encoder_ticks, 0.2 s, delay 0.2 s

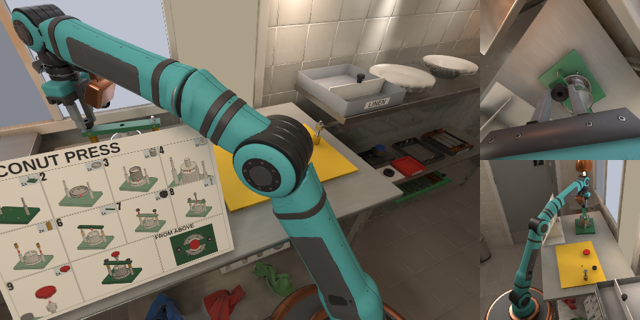R joints -41 27 52 0 101 164, 696 552 182, 0 0 -100, 84 -55 0, 31. Base. Camera 4 398 533, 70 -30 -64, -39 -92 1
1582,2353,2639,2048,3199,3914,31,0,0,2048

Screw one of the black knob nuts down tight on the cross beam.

1583,2354,2637,2052,3203,3715,46,0,0,2048
